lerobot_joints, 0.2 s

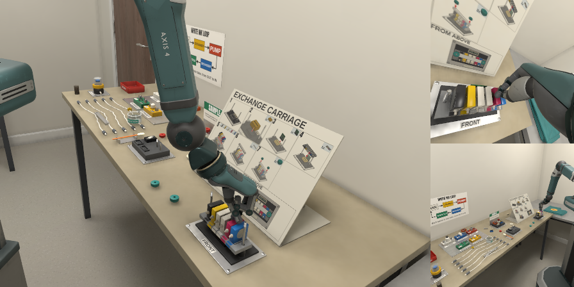R joints 85 60 108 -26 0, 121 -535 87, 0 -2 -100, 9 -100 2, 0, tips 8 54 121, 20 42 121, 6 47 63. Torso joints 836. Base. Camera -479 -528 541, 90 8 -42, 12 -99 7
{"j1.pos": 85.1, "j2.pos": 60.3, "j3.pos": 107.7, "j4.pos": -25.8, "j5.pos": -0.3, "grip.pos": 0, "thumb_x.pos": 8.0, "thumb_y.pos": 53.5, "thumb_z.pos": 120.6, "index_x.pos": 19.5, "index_y.pos": 41.8, "index_z.pos": 120.5, "middle_x.pos": 6.3, "middle_y.pos": 46.6, "middle_z.pos": 63.0, "t1.pos": 836.2, "forward.pos": 0.0, "left.pos": 0.0, "turn_left.pos": 0.0}

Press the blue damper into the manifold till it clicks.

{"j1.pos": 85.0, "j2.pos": 60.1, "j3.pos": 108.0, "j4.pos": -25.1, "j5.pos": 0.0, "grip.pos": 0, "thumb_x.pos": 16.8, "thumb_y.pos": 67.2, "thumb_z.pos": 113.9, "index_x.pos": 22.3, "index_y.pos": 26.7, "index_z.pos": 112.8, "middle_x.pos": 6.3, "middle_y.pos": 44.7, "middle_z.pos": 64.2, "t1.pos": 834.9, "forward.pos": 0.0, "left.pos": 0.0, "turn_left.pos": 0.0}
